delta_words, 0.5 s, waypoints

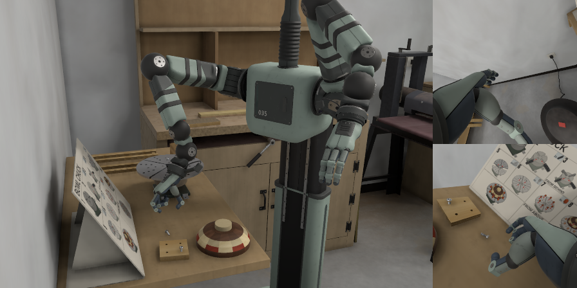R -146 598 1124, 16 95 -28, -88 1 -47, 32, tips 13 7 93, 13 68 92, 5 36 62, -8 34 56. L 258 336 806, 1 100 0, 52 0 86, 81, tips 13 31 88, 18 -110 90, 4 -111 90, -11 -111 88. Base. Camera 654, 0 32 95, 100 -1 0

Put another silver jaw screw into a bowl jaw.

R right 15 down 22 near 25 tipnear 9 ccw 9 tipright 5 close 16t501511497i501489499m500500500r500500500 L right 0t500500500i500500500m500501500r500500500 B500500500
